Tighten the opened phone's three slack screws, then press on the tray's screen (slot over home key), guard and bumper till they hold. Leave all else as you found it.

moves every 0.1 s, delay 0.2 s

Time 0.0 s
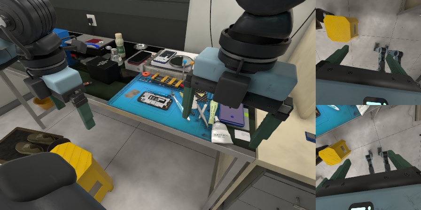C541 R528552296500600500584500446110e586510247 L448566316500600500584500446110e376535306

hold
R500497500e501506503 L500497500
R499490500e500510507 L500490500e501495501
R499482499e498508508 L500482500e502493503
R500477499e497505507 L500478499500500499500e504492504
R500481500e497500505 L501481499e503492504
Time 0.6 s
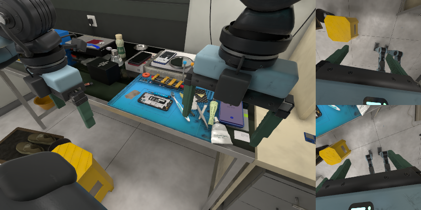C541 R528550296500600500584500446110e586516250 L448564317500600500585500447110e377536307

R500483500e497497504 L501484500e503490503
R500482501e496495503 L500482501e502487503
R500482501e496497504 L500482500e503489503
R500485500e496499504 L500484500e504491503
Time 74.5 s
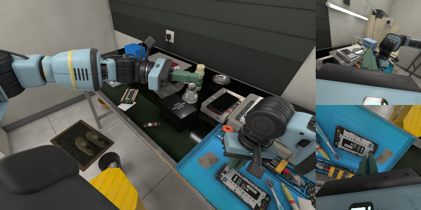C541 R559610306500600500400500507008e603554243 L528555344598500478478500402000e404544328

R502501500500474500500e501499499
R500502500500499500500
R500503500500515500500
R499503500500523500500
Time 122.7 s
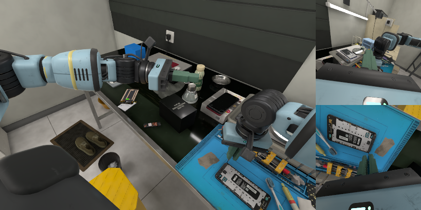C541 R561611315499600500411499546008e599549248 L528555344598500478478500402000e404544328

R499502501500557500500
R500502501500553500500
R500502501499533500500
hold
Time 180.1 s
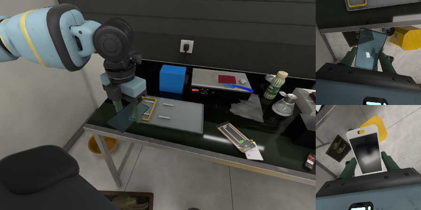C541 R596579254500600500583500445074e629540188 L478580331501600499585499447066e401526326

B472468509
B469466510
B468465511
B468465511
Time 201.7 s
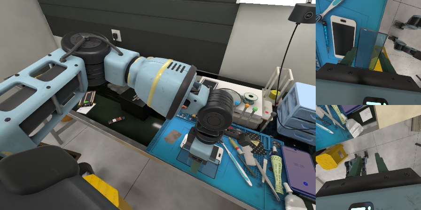C541 R597580254500600500584500446039e629546188 L531611312499600500451499413066e460536333

hold
hold
L503502506
L506503513
L510505520
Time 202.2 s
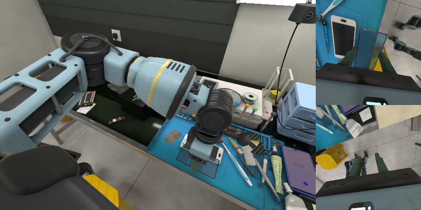C541 R597580254500600500584500445039e629546188 L532611313500600500451500413066e460536333

L513506525500499500500
L514507527
L514507527
L512510524e510506497
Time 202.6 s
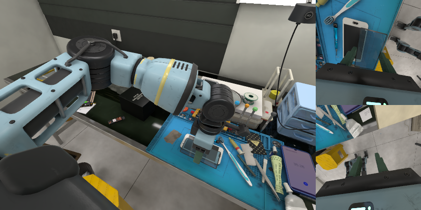C541 R597580254500600500584500445039e629545188 L537613324499600499452499412066e463539333

L510514520e509507497
L506515511e506508498
L502514503500499499500
L500508501
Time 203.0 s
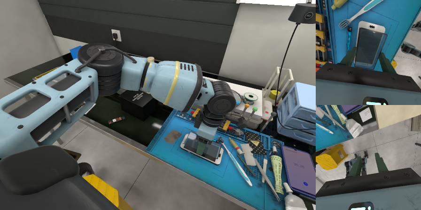C541 R597580254500600500584500445039e629545188 L540619332499600499452499412066e467543331

hold
L500500500
hold
hold
hold
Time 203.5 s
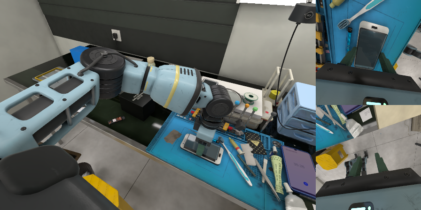C541 R597580254500600500584500445039e629545188 L541621332500600499453499412066e467544331

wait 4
L500501501
L499503501500499500500
L499504500
L500505500
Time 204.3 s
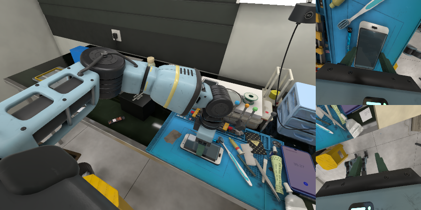C541 R597580254500600500584500445039e629545188 L541621332500600499453500412066e467544331

L500505500
L500505500
L500500500
hold
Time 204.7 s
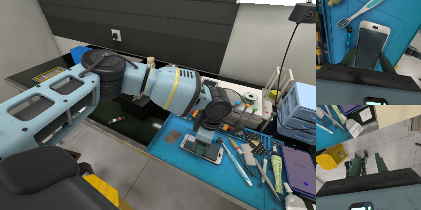C541 R597580254500600500584500445039e629545188 L540623332500600500454500411066e467545331

hold
hold
hold
hold
L500500500500500500507
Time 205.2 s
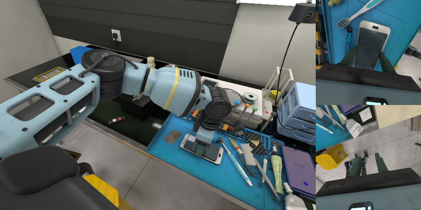C541 R597580254500600500584500445039e629545188 L540623332500600500454500411066e467545331

hold
hold
hold
L500499500
L500497500
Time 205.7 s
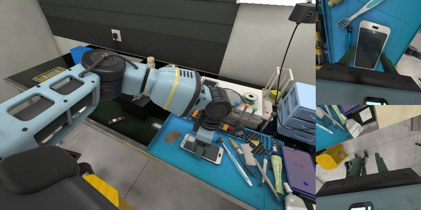C541 R597580254500600500584500445039e629545188 L540623332500600500454500411073e467545331

L500495500
L500496500
L500497500
hold
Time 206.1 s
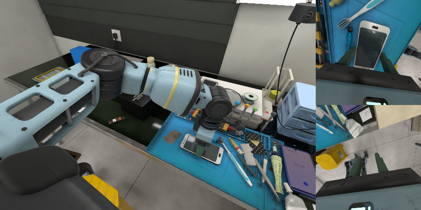C541 R597580254500600500584500445039e629545188 L540622332500600500454500411073e467545331

hold
L500500500500500500460
L500500500500500500460
L500500500500500500464
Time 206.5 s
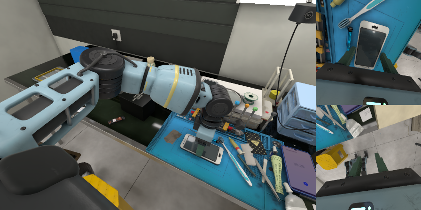C541 R597580254500600500584500445039e629545188 L540621332500600500454500411071e467544331

hold
hold
hold
hold
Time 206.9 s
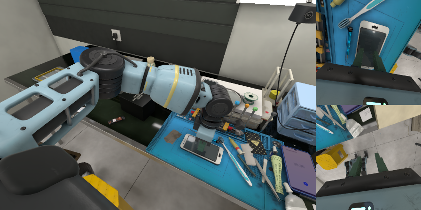C541 R597580254500600500584500445039e629545188 L540621332500600500454500411028e467544331

L500503499
L500505499
L500506499
L500506500
L500506500
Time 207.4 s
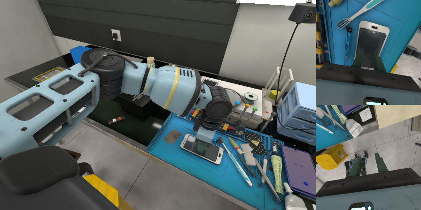C541 R597580254500600500584500445039e629545188 L540623332500600500454500411028e467545331

L500508500
L500510500
L500512500
L501501501500500500500
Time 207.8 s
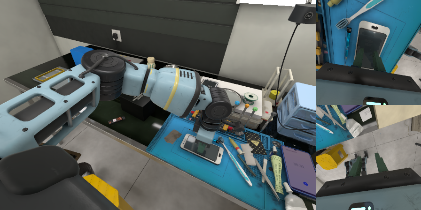C541 R597580254500600500584500445039e629546188 L541623332500600500454500411027e467546332

L500501501
hold
hold
hold
hold
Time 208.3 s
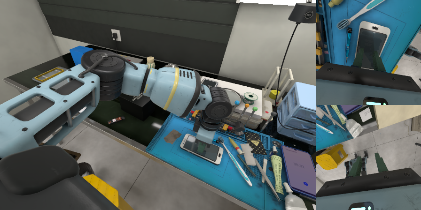C541 R597580254500600500584500445039e629545188 L541623332500600500454500411028e467546331

L499492499499500501500
L499481499
L500469500
L500466500
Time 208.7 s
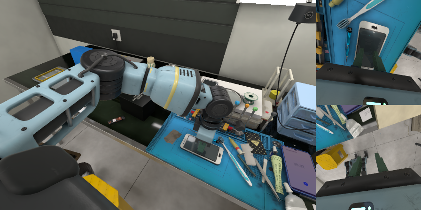C541 R597580254500600500584500445039e629545188 L540619332500600499454499411028e467544331

L500477500e498486500
hold
hold
hold
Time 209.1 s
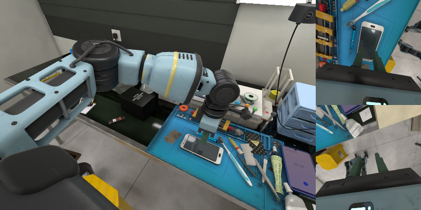C541 R597580254500600500584500445039e629545188 L540609332500600499454499411028e465539332

hold
hold
hold
L494492500501496500500
L486483500501491500500
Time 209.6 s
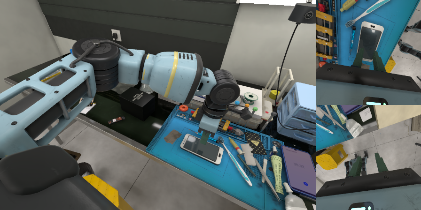C541 R597580254500600500584500445039e629545188 L541609332500600499454499411028e466539332

L477474500500485500500
L471469500499481500500
Re500499500 L468469500500479500500e467479504
L465474499500477501500e465481502
